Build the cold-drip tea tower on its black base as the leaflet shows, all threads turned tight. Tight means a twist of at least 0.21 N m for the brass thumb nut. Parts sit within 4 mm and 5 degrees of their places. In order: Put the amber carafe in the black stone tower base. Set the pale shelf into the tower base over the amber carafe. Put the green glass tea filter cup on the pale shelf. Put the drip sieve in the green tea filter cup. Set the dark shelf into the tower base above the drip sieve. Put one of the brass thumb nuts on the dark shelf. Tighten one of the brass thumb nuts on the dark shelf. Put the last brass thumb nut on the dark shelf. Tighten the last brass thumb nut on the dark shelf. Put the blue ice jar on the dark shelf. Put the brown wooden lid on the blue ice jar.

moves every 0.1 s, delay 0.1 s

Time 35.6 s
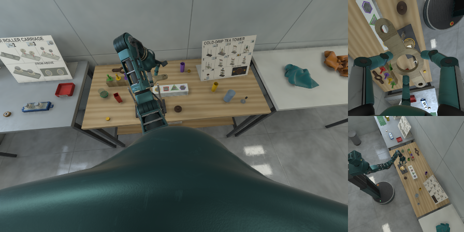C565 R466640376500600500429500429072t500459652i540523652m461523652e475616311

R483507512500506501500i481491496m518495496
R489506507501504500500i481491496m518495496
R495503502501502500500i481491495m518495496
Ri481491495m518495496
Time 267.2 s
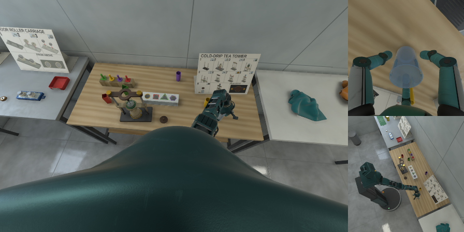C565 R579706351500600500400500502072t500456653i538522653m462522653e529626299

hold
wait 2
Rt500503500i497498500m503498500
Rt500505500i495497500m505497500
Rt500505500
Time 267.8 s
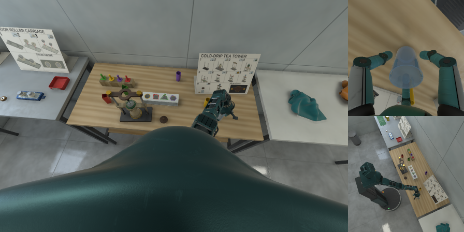C565 R579706351500600500400500502069t500457653i537521653m463521653e529626299

Rt500505500i495497500m505497500
Rt500505500i495497500m505497500
Rt500505500i495497500m505497500
Rt500505500i498499500m505497500
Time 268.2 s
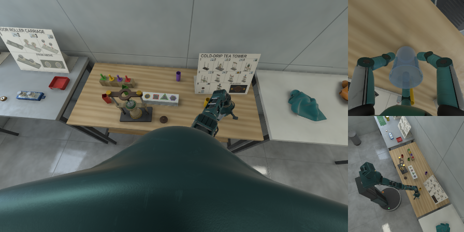C565 R579706351500600500400500502056t500464653i532518653m469518653e529626299

Rt500503499i495497498m504498498
Rt500508497i489493496m510494496
Rt500513495i483490493m516491493
Rt500514495i482490493m518490493
Rt500513496
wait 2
R500491500
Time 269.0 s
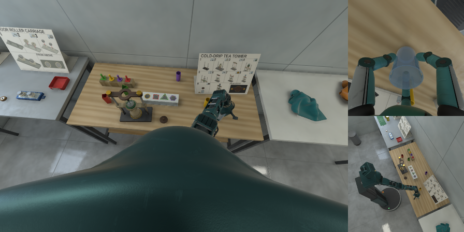C565 R579707351500600500400500502052t500466652i530517652m471517652e529626299

R500482500
R499474500500499500500
R497467501500497500500
R489461505500493500500
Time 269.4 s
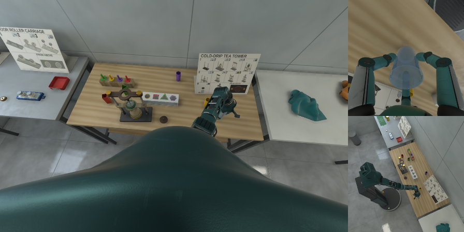C565 R579698351500600500400500501052t500466652i530517652m471517652e528628296

R481458509500488500500
R472457511500485501500
R467458512499484501500
R464460514499484500500
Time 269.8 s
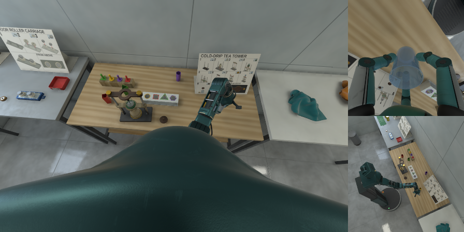C565 R570681355500600501401500483052t500466652i530517652m471517652e523632294

R463461514500483500500
R461463513500483501500
R459465512500484501500
R457466512500485500500
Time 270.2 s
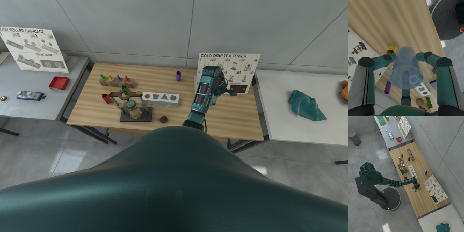C565 R554665361500600500408500460052t500466652i530517652m471517652e517632295

R456467512500485500500
R455468511500485501500
R455470510499485501500
R454471509499485500500
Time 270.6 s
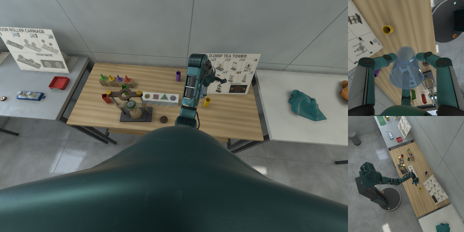C565 R535651365500600500419501441052t500466652i530517652m471517652e511630300

R453472509500486500500
R451474507500486501500
R450476506500487501500
R449477505500487501500
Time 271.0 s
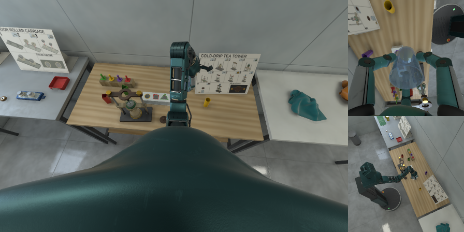C565 R515640369500600500433500425052t500466652i530517652m471517652e503627305

R449479504500488500500
R449481503500488500500
R448483501499488501500
R447484500500489501500m518491494
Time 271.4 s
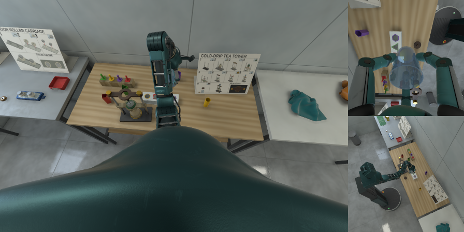C565 R494632370501600500448501415052t500466652i530517652m471517652e492623309

R446486499500490500500m518491494
R446489497500490500500m517491494
R445492495500490501500m517491494
R446495493500491501500m518491493
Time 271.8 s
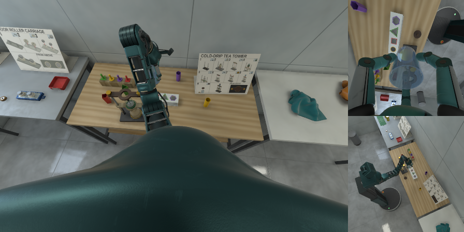C565 R471627370501600500462500408052t500466652i530517652m471517652e480618311

R446497492500492500500m518491493
R446500490500493500500i482491494m518491494
R447503487500494501500i482491494m518492494
R453506486500495501500i482491494m518492494
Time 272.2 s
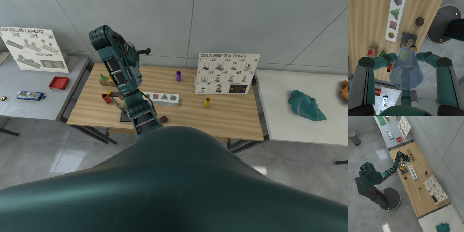C565 R448626366501600500472500404052t500466652i530517652m471517652e468615309

R459508486500495500500m518492493
R468509488m518492493
R477508490500498501500m518492493
R488505494i482491493m518492494
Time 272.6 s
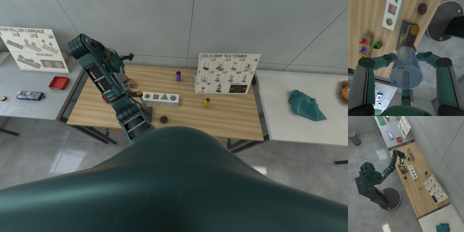C565 R432630361501600500478500403052t500466652i530517652m471517652e459614304

R496502498i482491493m518492494
Ri482491494m518492494
Ri482491494m518492494
Ri482491494m518492494
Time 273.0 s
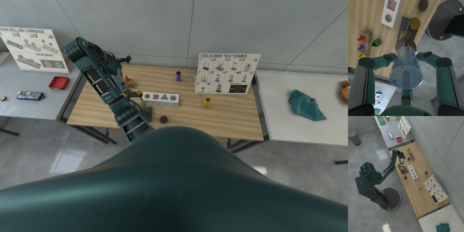C565 R429631360500600500478500402052t500466652i530517652m471517652e458615302

R501499500i482491494m518492494
Ri482491493m518492493
Ri482491493m518492493
Ri482491494m518492494
Ri482491494m518492494
R500501500i482491494m518492494
R500508500i482491494m518492494
R501516500i482491494m518492494
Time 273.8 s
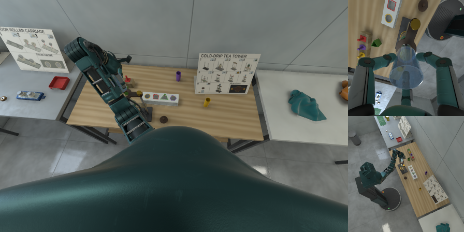C565 R430631360500600500478500402052t500466652i530517652m471517652e458615302

R501517500i482491494m518492494
R501514500i482491493m518492493
R500511500i482491493m518492493
R500510499i482491494m518492494
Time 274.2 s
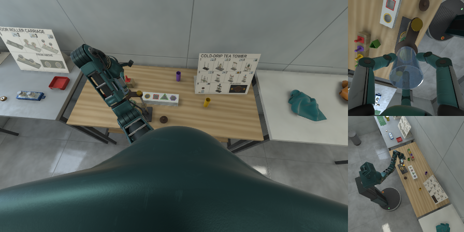C565 R430638360500600500478500402052t500466652i530517652m471517652e460618300

R500509499i482491494m518492494
R500508500i482491494m518492494
R500505500i482491494m518492494
R500503500i482491494m518492494
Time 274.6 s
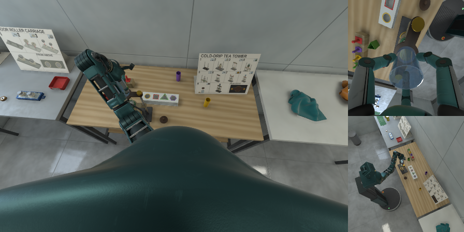C565 R430642360500600500478500402052t500466652i530517652m471517652e461620299

Ri482491494m518492494
Ri482491493m518492493
Ri482491493m518492493
Ri482491494m518492494
Rt500509498i486493496m514494496
Rt500503499i495498499m505498499
Rt500499500i501500500m499500500
Rt500499500
Rt500499500i501501500m499501500
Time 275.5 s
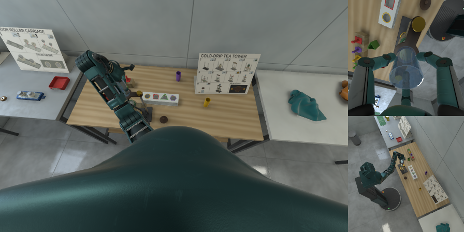C565 R430643360500600500478500402055t500464652i532518653m469518653e461620299

Rt500498500i502501500m498501500
Rt500494500i505503500m495503500
Rt500493500i505503500m494503500
Rt500495500
hold
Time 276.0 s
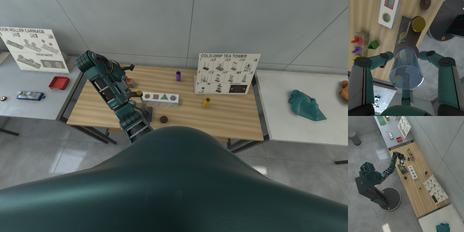C565 R430643360500600500478500402067t500458652i536521653m464521653e461620299

hold
hold
R500492500
R500484500
R500475500
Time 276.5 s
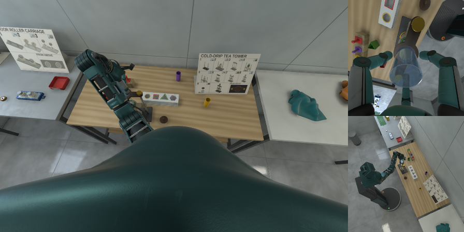C565 R430641360500600500478500402069t500457652i537521653m463522653e461620299

R501469500t500502500i497499500m502499500
R504463501t500508500i493496500m507496500
R510460503500501499500t500512500i490494500m510494500
R526471507500505499500t500512500i489494500m511494500
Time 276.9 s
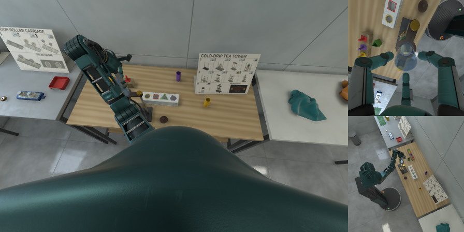C565 R431627360500600500478500402060t500462652i533519653m467519653e458614303

R542487510500508500500t500512500i489494500m511494500
R551502511500510500500t500502500i497498499m503498499
R553509510500510500500t500507498i491495497m509495497
R551516507500510500500t500503500i497498500m503498500
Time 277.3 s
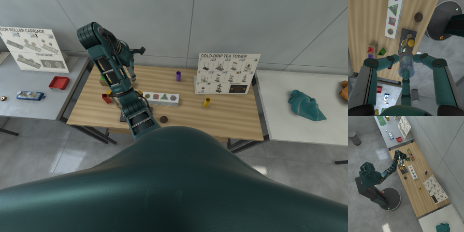C565 R448623364500600500467501406037t500473652i523513652m477513652e464613308

R548523504500510500500t500504499i495497499m505497499
R544530502500510499500t500499501i501501501m499501501
R540534499500510499500t500502499i498499499m502499499
R535540496500509499500t500506498i492496497m508496497
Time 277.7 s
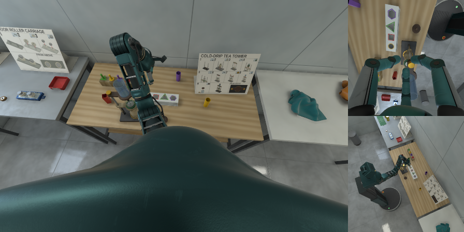C565 R468633366500600500454500411028t500477652i519511651m481511651e476621307

R529543494500508500500t500501500i499500500m501500500
R523547491500507500500t500503500i496498499m504498499
R519548490500506500500t500496502i505503503m495503503
R514551488500505500500
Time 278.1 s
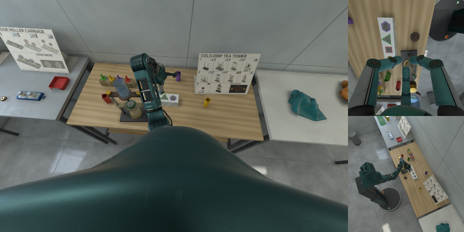C565 R479652363500600500444500417020t500480651i515509650m485509650e484631298

R509551487500505500500
R504551485500504499500i502501500
R501551485501504499500
R499551485501503500500
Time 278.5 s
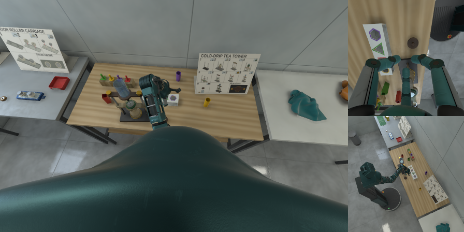C565 R483673357500600500438500421029t500477652i520511652m480511653e489639286

R497550485500503500500
R495546486500503500500
R494541489
R495534492501502500500
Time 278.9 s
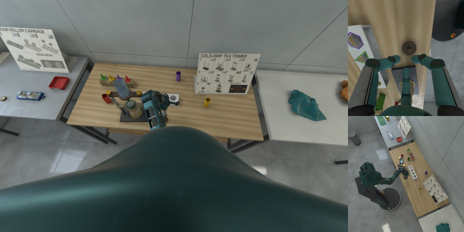C565 R481694351501600500435500424029t500477652i520511652m480511653e491643276

R497527495
R499515497500501500500
R500505499
hold
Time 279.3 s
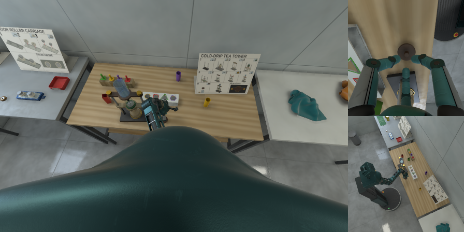C565 R480703349501600500434500425030t500477652i520511652m480511653e491644274

hold
R500510499
R500520498
R500523498
R500520499
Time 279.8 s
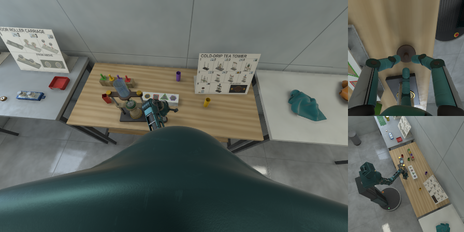C565 R481707349501600500434500425030t500477652i520511652m480511653e491644274

R501516500
R501512500
R500507500
hold
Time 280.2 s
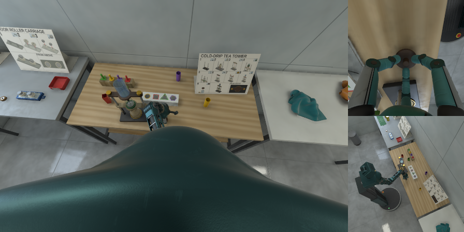C565 R481715349501600500434500425030t500477652i520511652m480511653e491643275

hold
R500500500
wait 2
Rt500503500i498499500m503498500
Rt500505500i496498500m505497500
Rt500505500
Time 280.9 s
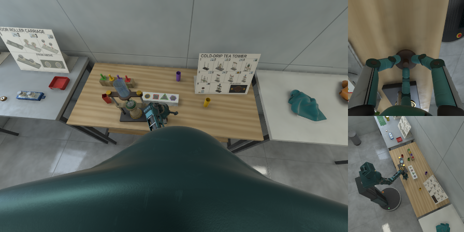C565 R481715349501600500434500425029t500477652i520511652m480511653e491643275

Rt500505500i496498500m505497499
Rt500505500i496498500m505497499
Rt500505500i496498500m505497500
Rt500505500i496498500
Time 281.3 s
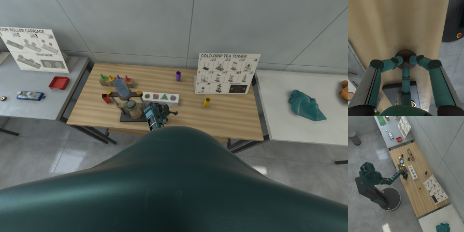C565 R481715349501600500434500425016t500484653i515509652m487508652e491643275

Rt500501500i499499500m501500500
Rt500504497i494497496m506497496
Rt500508495i489494493m511494493
Rt500509495i488493493m512493493
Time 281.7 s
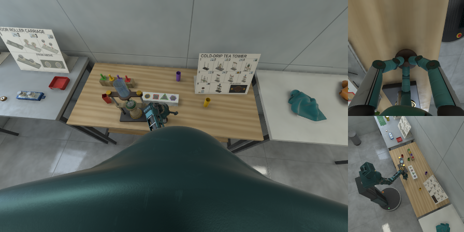C565 R481715349501600500434500425011t500486652i513508652m489507652e491643275

Rt500507497i491495496m509495495
hold
hold
R500492500
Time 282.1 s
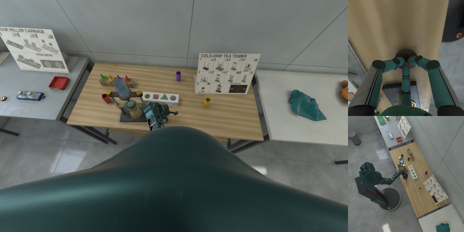C565 R481715348501600500434500425011t500487652i513507652m489506652e491643275

R500484500
R500476500
R500471500500498500500
R500462501500494501500
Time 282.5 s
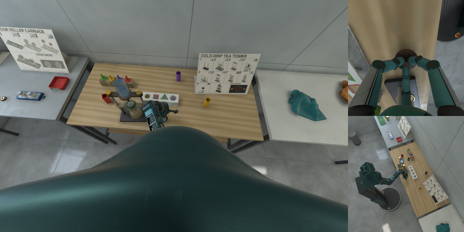C565 R481708349500600500434501425011t500487652i513507652m489506652e491644274

R499456501500490500500t500508496i490494494m510494494
R498451502500487500500i488493493m511493493
R497449503499487500500t500510495m513493492
R495448505499488500500i488493493
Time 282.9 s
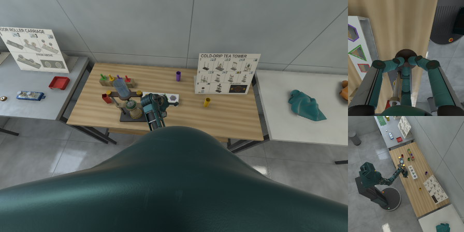C565 R480689349500600501446501416010t500487652i513507652m489506652e492644272

R494449505500488500500
R492449506500488500500m512493493
R490449507499489500500
R487449507499490500500
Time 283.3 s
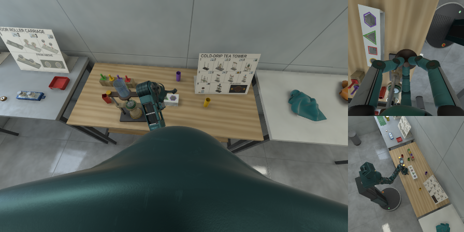C565 R477667351500600501461501408010t500487652i513507652m489506652e490642279

R485450507500490500500
R482452508500489500500t500508496i490494494m510494494
R478453509499489500500t500507497i491495495m509495495
R474455508499490500500t500506497
